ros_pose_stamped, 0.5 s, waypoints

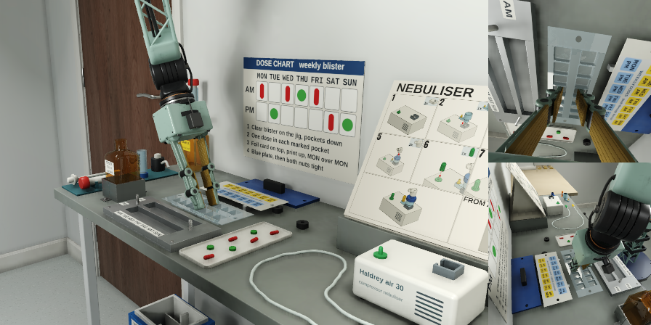R 724 388 34, 1 -42 -91, 100 0 1, 32. Camera 49 -508 408, 65 72 -24, 74 -67 0
pose: {position: {x: 0.7243, y: 0.3877, z: 0.0337}, orientation: {x: 0.692, y: 0.690, z: -0.147, w: 0.153}}
gripper: {position: 0.0323}

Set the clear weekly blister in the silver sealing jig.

pose: {position: {x: 0.7249, y: 0.3882, z: 0.0332}, orientation: {x: 0.692, y: 0.690, z: -0.146, w: 0.153}}
gripper: {position: 0.0163}
